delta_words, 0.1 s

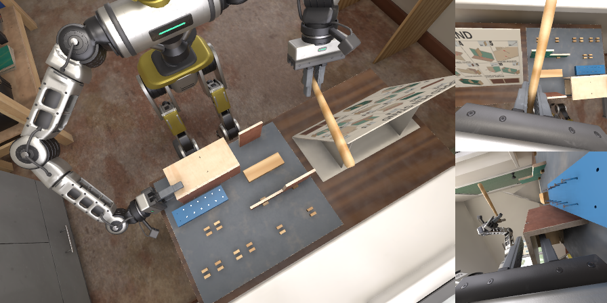R -189 711 146, 88 0 48, 0 100 1, 32. L 175 491 336, 10 91 -41, -97 1 -23, 12. Base. Camera 806, -6 94 34, 100 6 0

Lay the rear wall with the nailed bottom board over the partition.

R left 36 near 20 tipaway 0 L up 1 close 12
